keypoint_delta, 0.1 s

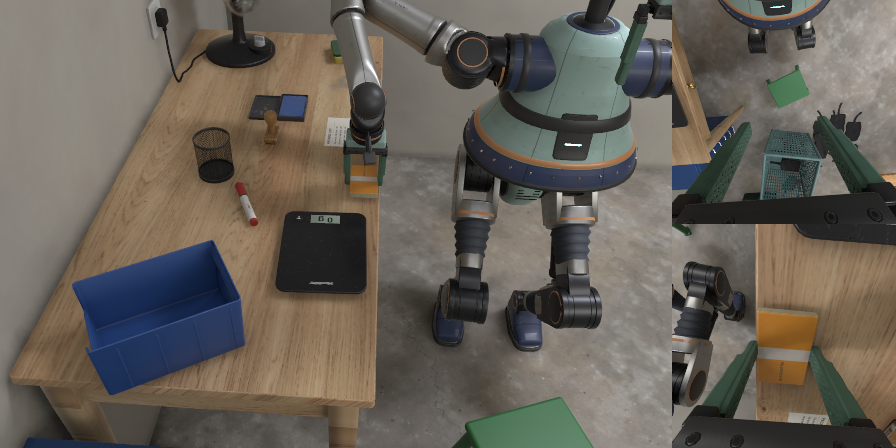R 71 823 1033, 1 98 18, -100 0 6, 61. L 490 447 818, 0 100 0, 100 0 -7, 80. Camera 843, 1 68 73, 100 -1 0

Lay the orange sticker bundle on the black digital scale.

R496475491492501500510501500 L500500500
